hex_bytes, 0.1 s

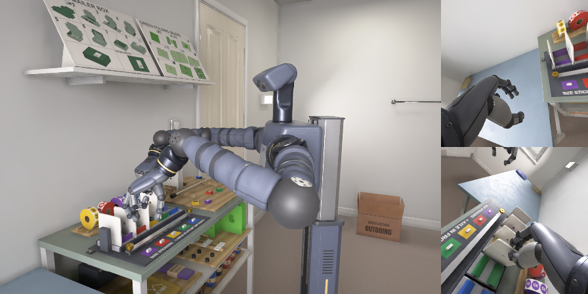R -275 350 1103, -2 100 -4, -39 -4 -92, 1, tips 14 37 124, 24 53 125, 6 53 125, -10 43 56, -22 42 51. L -195 300 734, 0 100 0, 100 0 2, 38, tips 15 -20 124, 24 -73 125, 6 -73 125, -10 -40 66, -22 -39 59. Base. Camera 492, 0 16 99, 100 0 0

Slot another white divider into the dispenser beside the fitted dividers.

80E7FB836800800800FFF800800800800800800800800800800800800800800800800800800800800800996800800800800800800800800800800800800800800800800800800
